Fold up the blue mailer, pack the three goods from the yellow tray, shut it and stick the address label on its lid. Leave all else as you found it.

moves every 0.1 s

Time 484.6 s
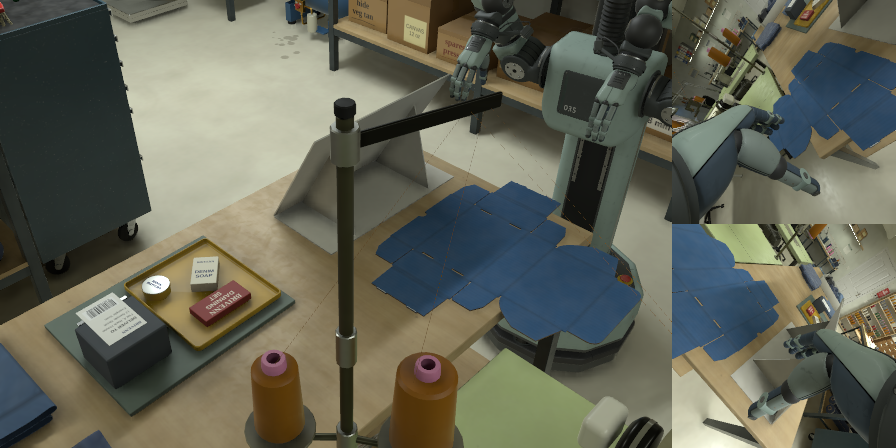C538 R576690622499600500438500421081t513490603i518589604m503590605r489590602e586651705 L636691579499600500562500578080t513510603i518411604m503411605r489410602e717650604

R501499501 L501499501
R501498501 L501498501
R501493501e500494499 L501493501e499494499
R500487501e499487499 L501487501e499487499
R501480501e499481499 L500480501e499480499
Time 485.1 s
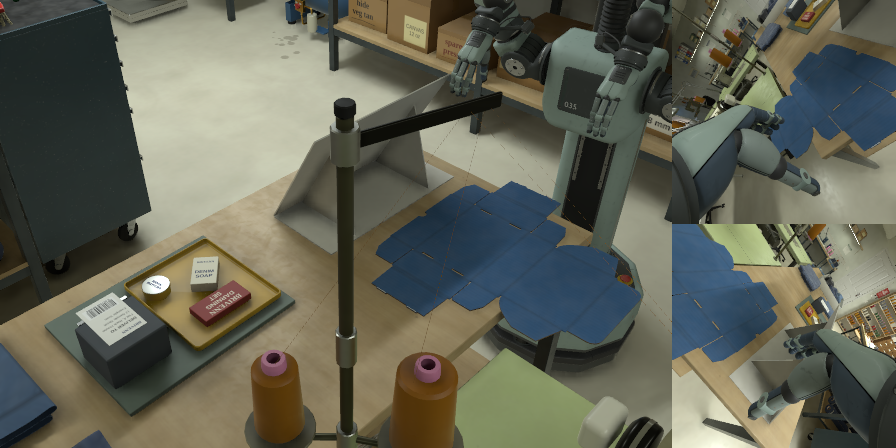C538 R576687622499600500438500421081t513490603i518589604m503590605r489590602e587649705 L636687579499600500562500578080t513510603i518411604m503411605r489410602e717647604

R501476501e501478499 L501476501e499478501
R501473501e503477498 L501473501e498477502
R501475501e502478498 L501475501e498478501
R501477501e500479499 L500477500e498479500
R500478500e500479499 L500479500e499479499
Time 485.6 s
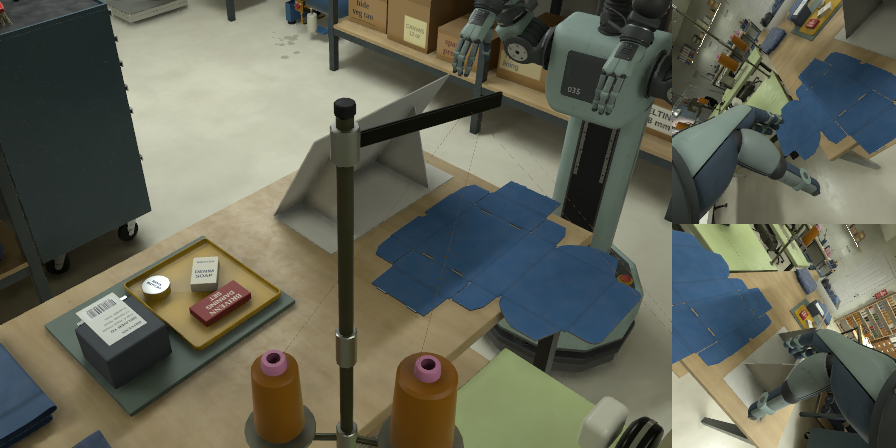C538 R576674622499600500438500421081t513490603i518589604m503590605r489590602e587637705 L636674579499600500562500578080t513510603i518411604m503411605r489410602e717636605

R500478500e500479499 L501479501e499479499
R501478501e500479499 L501478501e499479500
R501479501e499480499 L501479501e499479499
R501479501e499479499 L501479501e499479499
R500478501e499479499 L501478501e499479499
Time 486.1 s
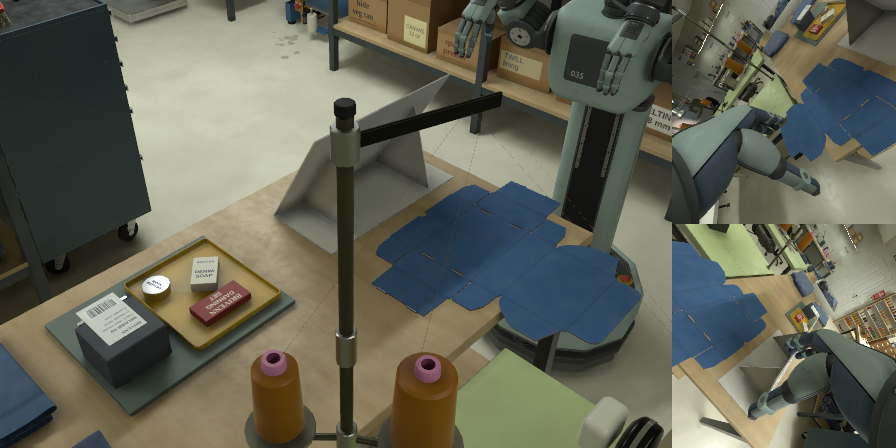C538 R576663622499600500438500421081t513490603i518589604m503590605r489590602e587626705 L636663579499600500562500578080t513510603i518411604m503411605r489410602e717625605

R501479501e499479499 L501479501e499479499
R501478501e500479499 L500478501e499479500
R501479501e500479499 L500479501e499479499
R501479501e499479499 L501479501e499479499
R501482501e498480499 L501482501e500480497
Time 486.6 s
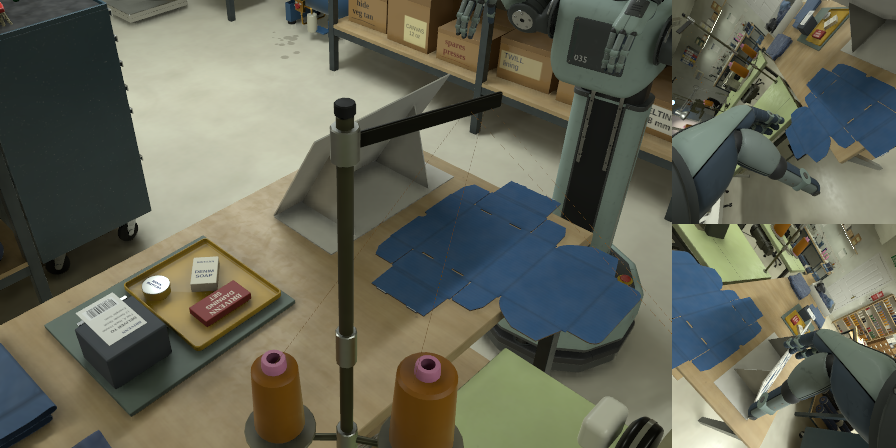C538 R576653622499600500438500421081t513490603i518589604m503590605r489590602e587615705 L636654579499600500562500578080t513510603i518411604m503411605r489410602e717614605

R501486501e497483499 L501486501e500483497
R500493501e497490499 L501492501e500490497
hold
hold
hold
hold
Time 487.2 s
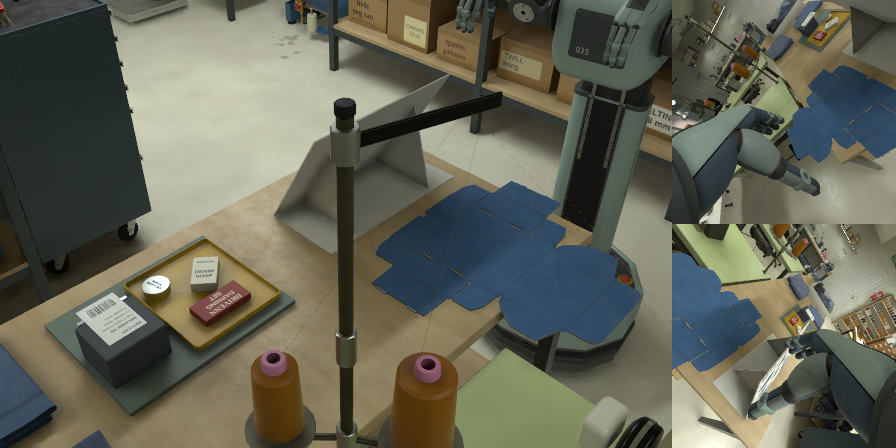C538 R576650622499600500438500421081t513490603i518589604m503590605r489590602e586610705 L636650579499600500562500578080t513510603i518411604m503411605r489410602e717609604

L501499501
B500503498
B501509493
R502499500 B502518486
B503528479
B504536472
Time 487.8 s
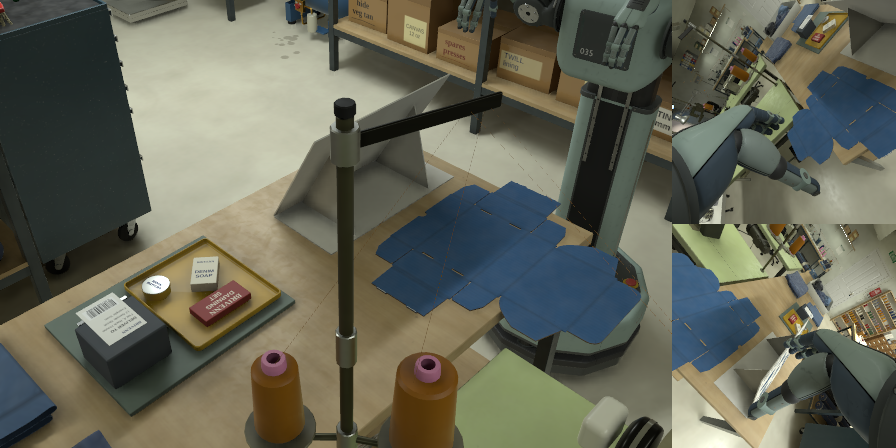C538 R577650622500600500436500423081t513490603i518589604m503590605r489590602e592610704 L636650577499600500565500576080t513510603i518411604m503411605r489410602e719609598

B505544467
B505550462
B506557457
B508561453
B509565450
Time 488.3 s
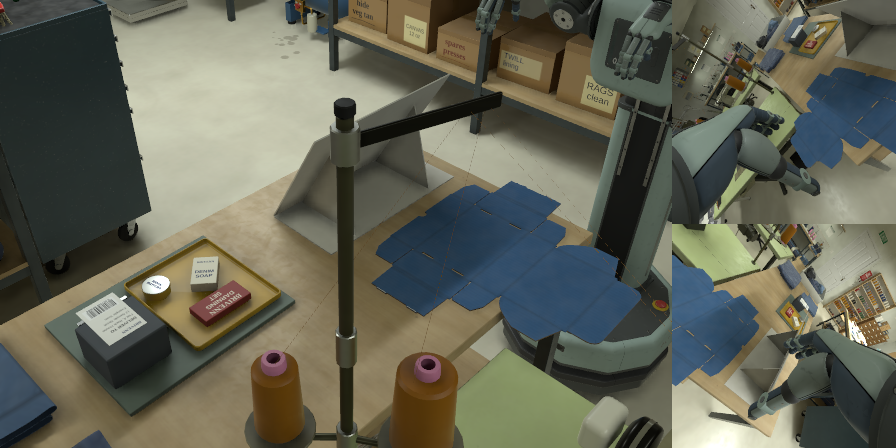C538 R588650617499600500425500434081t513490603i518589604m503590605r489590602e613610696 L640650564499600500575500566080t513510603i518411604m503411605r489410602e724609573

B509568448
B509570446
B509570446
B509569446
B508568448
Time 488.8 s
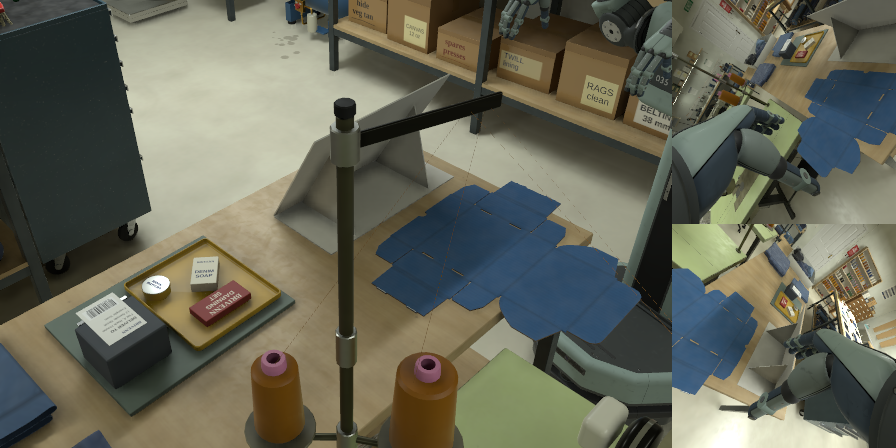C538 R600650608499600500414500449081t513490603i518589604m503590605r489590602e640610682 L641650546499600501587500550080t513510603i518411604m503411605r489410602e724609540

B508565450
B508561453
B507555457
B506549462
B504542468
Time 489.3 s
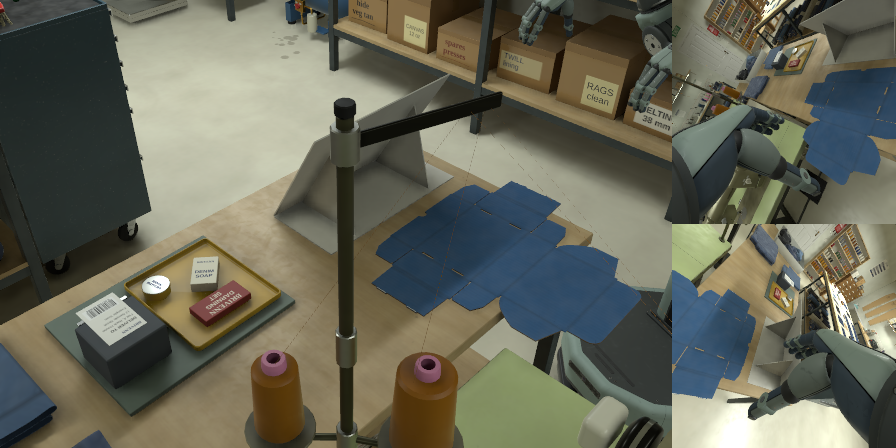C538 R609650599500600501407500464081t513490603i518589604m503590605r489590602e660610666 L639650531499600501594500535080t513510603i518411604m503411605r489410602e720609512

B504535473
B503527480
R501499503 B502518486
B500509493
hold
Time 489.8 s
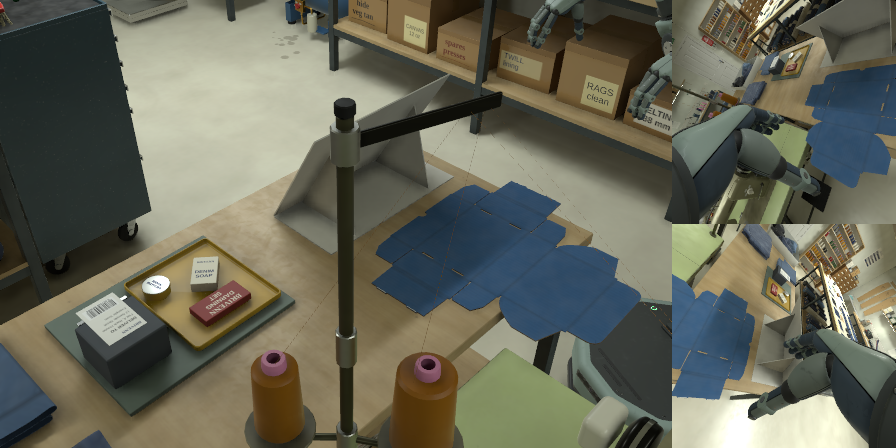C538 R612649594500600501405500470081t513490603i518589604m503590605r489590602e668610658 L637650525500600501596500529080t513510603i518411604m503411605r489410602e717609501

hold
hold
hold
hold
hold
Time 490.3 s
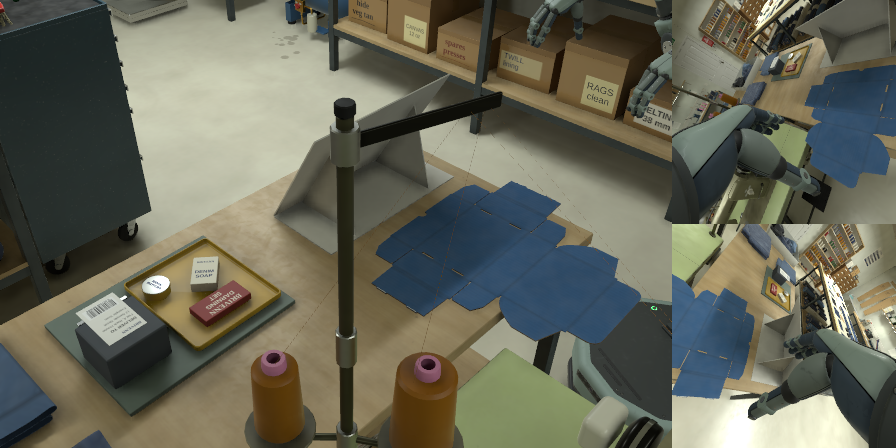C538 R612649596500600500405500470081t513490603i518589604m503590605r489590602e668610658 L637650526500600501596500529080t513510603i518411604m503411605r489410602e718609501

hold
hold
R497516502499497502500 L488515503500504502500
R493532503498494503500 L474532504500508504500
R490541503497492503500 L466541504500509504500
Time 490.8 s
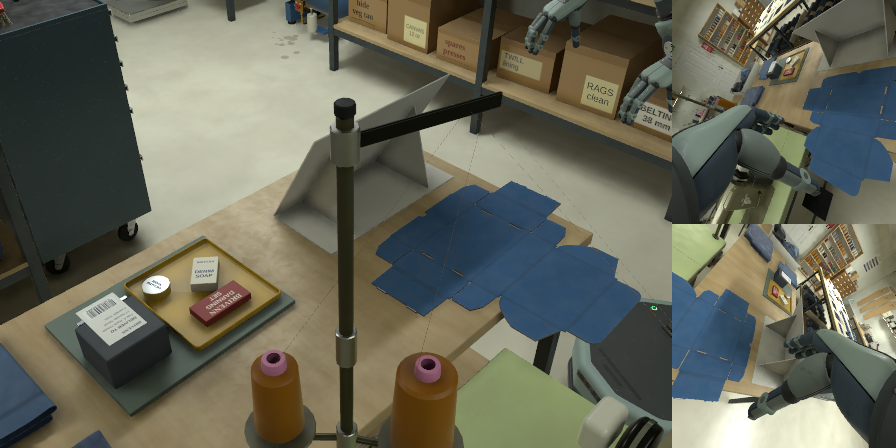C538 R611656596497600499406497466081t513490603i518589604m503590605r489590602e665613662 L632656527497600501597503524080t513510603i518411604m503410605r489410602e714612498

R490541503496492504500t500501500 L466540504500509504500r500501500
R492540504496493504500m500499500 L468539505500510505500
R494539504497493504500i500499500r500499500 L470539505500510505500t500499500
R494539503497492504500 L470538504500509505500i500501500m500501500
R492540503497492504500 L468539504500509505500m500501500
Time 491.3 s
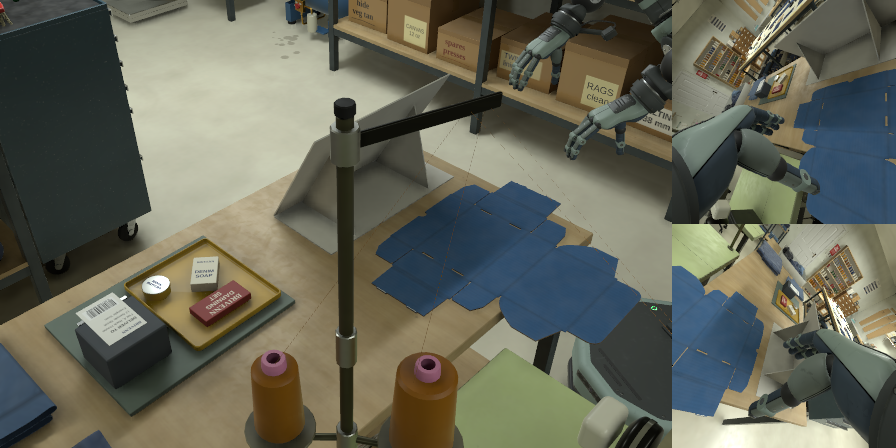C538 R605677597491599493412489454081t513491603i518588604m503589605r489589602e658625673 L614677529490599502599510507080t513509603i518412604m503411605r489411602e701621494

R491540504497493504500e485531517 L468540504500510505500e472527493
R491540504497493504500t500501501i500499501m500498500r500499500 L468539504500510505500t500499500i500501500m500502500r500501500e472529494
R491540503497492504500t500500501i500500501m500499500r500499500 L468539504501509505500t500500501i500500501m500501500
R492539503497492505500t500501501i500499501m500499500r500499500 L469539504500509505500t500499501i500501501m500501500r500501500
R492539504497493505500t500501500i500499500m500501500r500501500 L469538504500510505500t500500501i500499500m500499500r500499500
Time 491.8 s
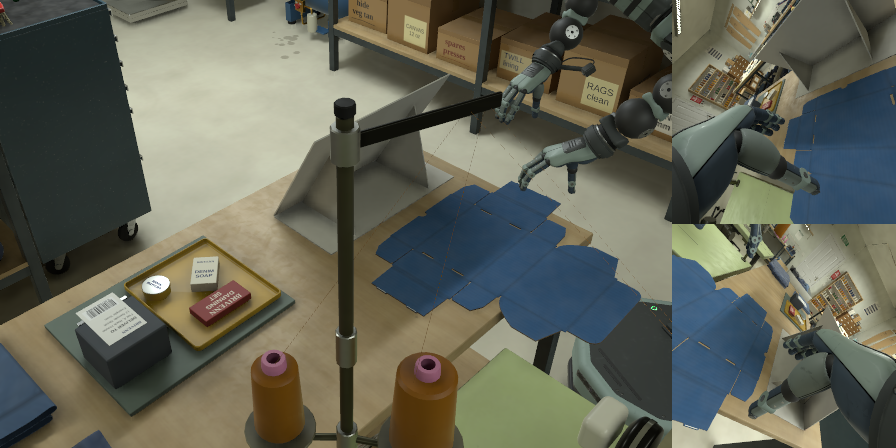C538 R599698599485598487420480443081t513491604i518587605m503588605r490588602e652641682 L596698532482598505598518491080t513509604i518412605m503412605r490412602e687635492

R492539504497493504500m500501500r500501500 L469538504500510505500m500499500r500499500
R491539504497493504500t500499500i500501500m500501500 L468538504500510505500m500499500
R491540503497492504500m500499500r500499500 L468539504500510505500i500501500m500501500r500501500
R491540503497492504500m500499500 L468539504501509505500m500501500
R491540504497492504500 L469539504501509505500
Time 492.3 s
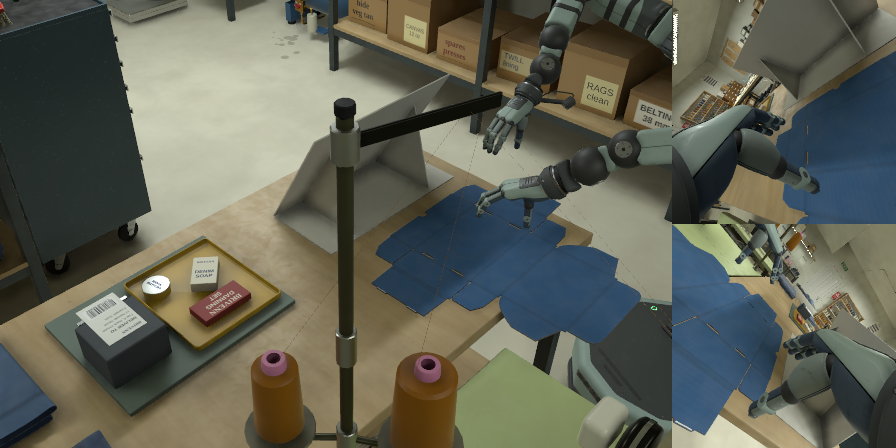C538 R594719600481596479430472434081t513491604i518588605m503588605r490588602e649655686 L579718534476597509593526474080t513509604i518415606m503412605r490412602e674652497

R491539504497493505500 L469538504500510505500
R492536503497493505500 L470535504500509504500
R496523501 L481522502500505503500
R499508500 L494507500500502502500
hold
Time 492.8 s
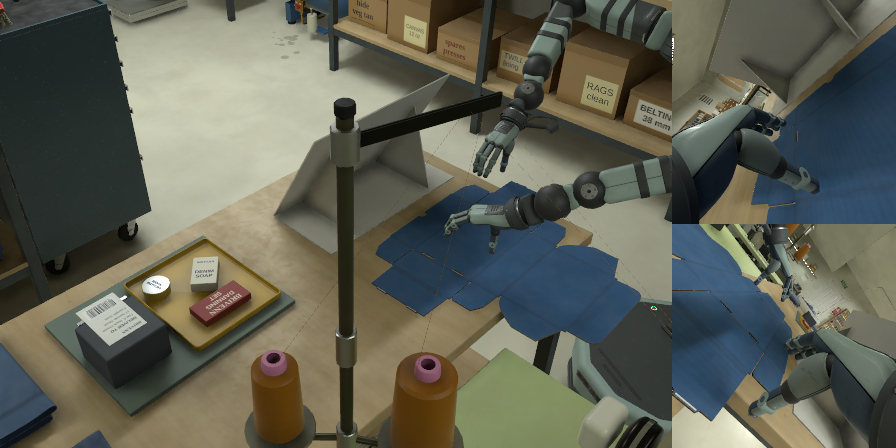C538 R589734601478594474438466429081t513491604i518588605m503588605r490588602e647663686 L566733536472595512588531463080t513509604i517416606m503412605r490412602e666668506

hold
hold
hold
hold
R502499499
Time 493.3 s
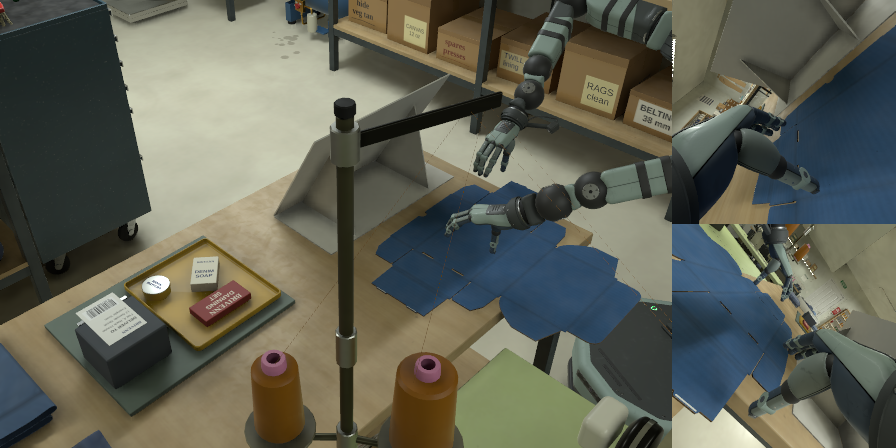C538 R590734601477594474438466429081t513491604i518588605m503588605r490588602e647663686 L567732536471595512588531463080t513509604i517416606m503412605r490412602e666668506

L503498499
hold
hold
hold
R501509498e496508496 L502504500
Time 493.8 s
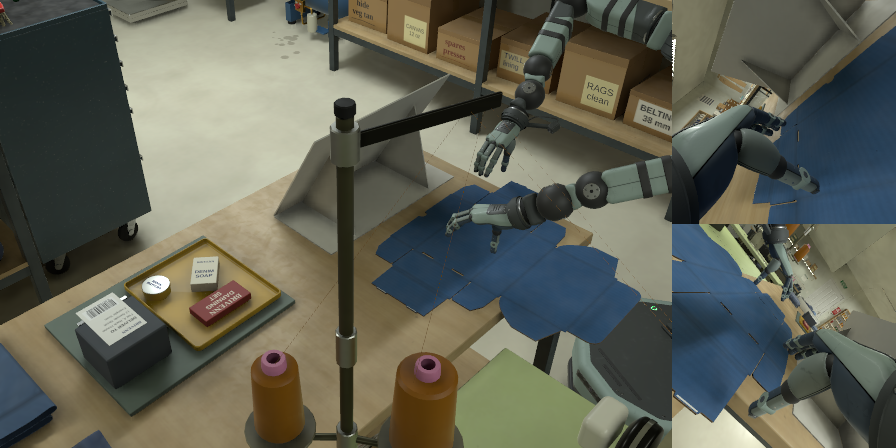C538 R590734601477594474438466429081t513491604i518588605m503588605r490588602e647663686 L567732536471595512588531463080t513509604i517416606m503412605r490412602e667667506

R502519497 L502509500
R503521497 L502512500
R502516498 L501510499
R502514499 L503511500
R503512499 L503510500
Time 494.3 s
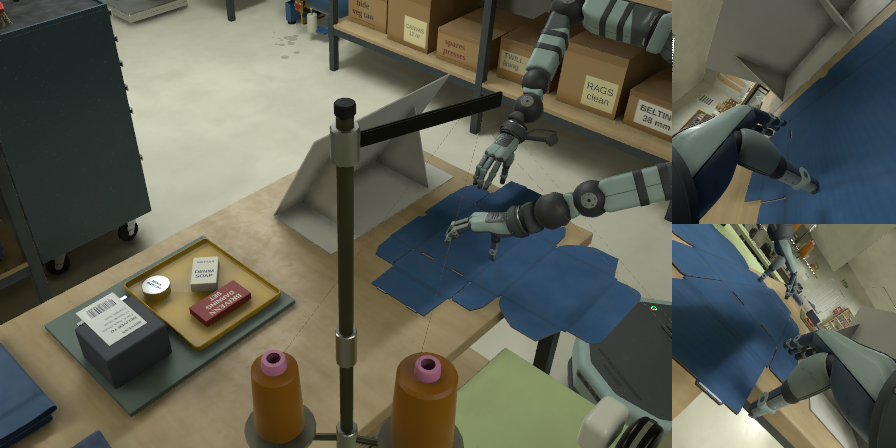C538 R590743600478594474438466429081t513491604i518588605m503588605r490588602e645668683 L567738536472595512588531463080t513509604i517416606m503412605r490412602e666671506

R503507499 L502506500
hold
hold
R501499499
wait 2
L502499499
R501499500 L502498499
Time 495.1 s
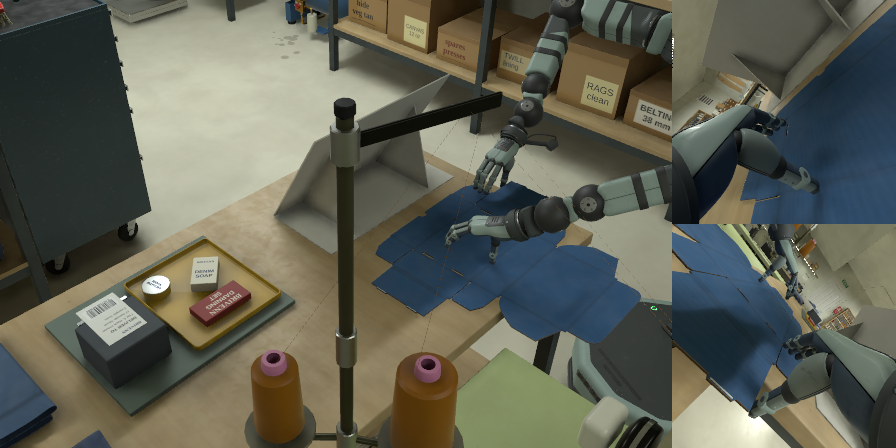C538 R591745600477594474439466429081t513491604i518588605m503588605r490588602e644669683 L567739536471595512588531463080t513509604i517416606m503412605r490412602e666673507

L502498499
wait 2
L502500499
L502502499
L502503500
L502503500
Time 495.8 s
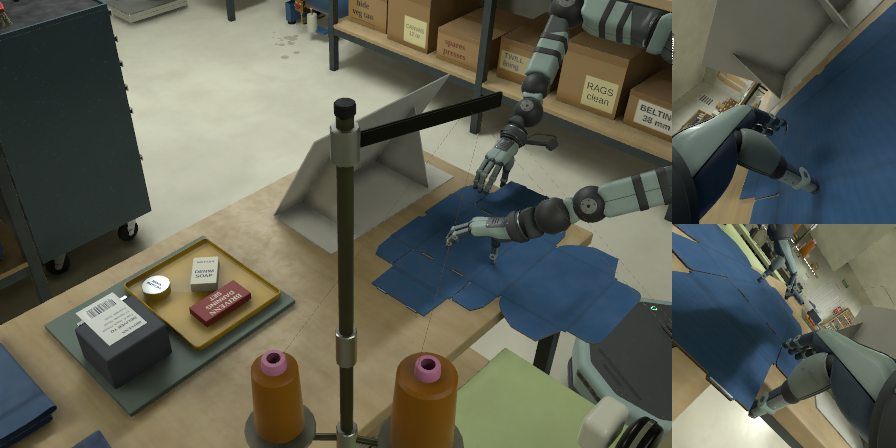C538 R591745600477594474439466429081t513491604i518588605m503588605r490588602e644669683 L567740536471595512588531463080t513509604i517416606m503412605r490412602e666673507

L502503500
L501503499
hold
L502503499
Lt500499500
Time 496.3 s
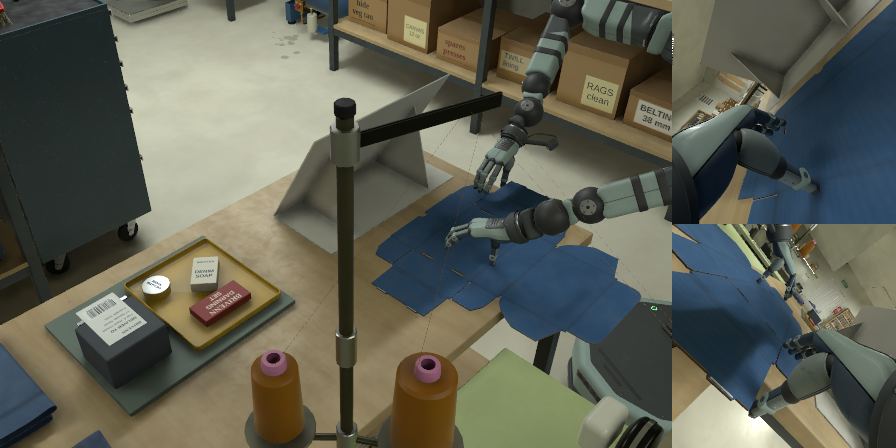C538 R591745600477594474439466429081t513491604i518588605m503588605r490588602e644669683 L567741536471595512588531463080t513509604i517416606m503412605r490412602e666674507

hold
hold
R504499497
R508499494500499500500
R519499490500496500500 L503503499t500498501
